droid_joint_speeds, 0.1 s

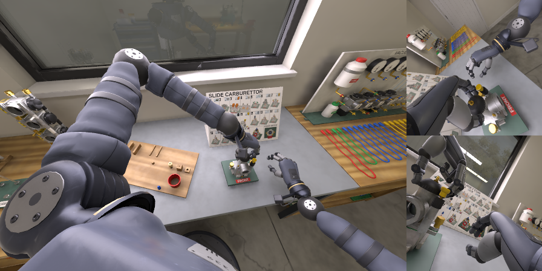R joints 46 43 -85 99 -61 -24 129, 566 -48 72, 50 51 -70, 63 34 70, 23, tips 15 28 124, 24 66 125, 6 66 126, -10 40 66, -21 39 60. L joints 104 37 -124 116 57 -34 53, 485 63 139, 0 0 -100, -70 72 0, 42, tips 14 -17 124, 24 -74 125, 6 -74 125, -10 -43 56, -22 -41 51. Torso joints 722. Base. Head 32 48. Camera 117 42 632, 56 36 -74, 54 -84 0

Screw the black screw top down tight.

[-0.01, 0.01, 0.02, -0.01, -0.04, 0.02, 0.04, 0.76, 0.000, 0.000, 0.000, 0.000, 0.000, 0.000, 0.000, 0.000, 0.000, 0.000, 0.000, 0.000, 0.000, 0.000, 0.000, -0.36, -0.28, 0.46, 0.21, -0.51, -1.64, 1.92, 0.52, 0.001, 0.010, 0.000, -0.003, -0.016, 0.001, 0.000, 0.000, 0.000, 0.000, 0.000, 0.000, 0.000, 0.000, 0.000, 0.000, 0.000, 0.000, 0.00, 0.00, 0.00]
